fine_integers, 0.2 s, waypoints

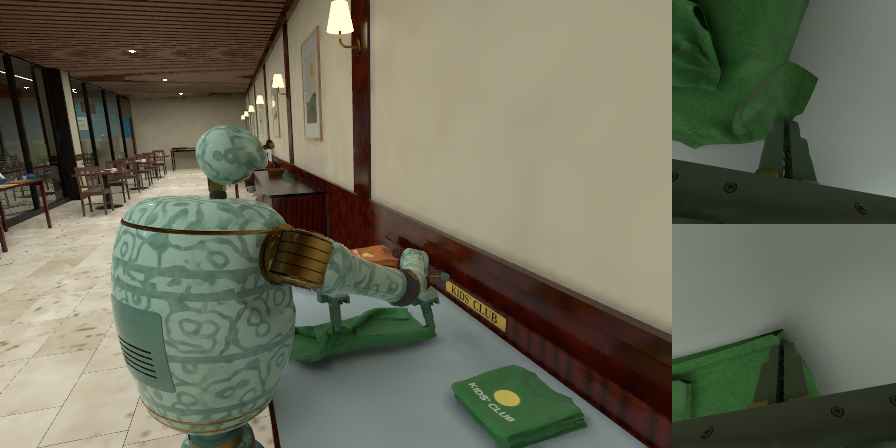R 628 -282 52, 7 -25 -97, -60 -78 16, 3. L 341 -118 121, -11 -16 -98, -47 -86 19, 4. Base. Camera -481 -711 659, 79 56 -23, 57 -82 -3
62816,-28232,5174,27690,-9184,2205,308,34148,-11827,12089,28645,-7419,-987,380,0,0,0

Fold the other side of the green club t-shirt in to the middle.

63172,-27714,5395,27340,-9210,2544,572,35293,-10260,12736,28188,-8104,-1104,561,-11,-11,0
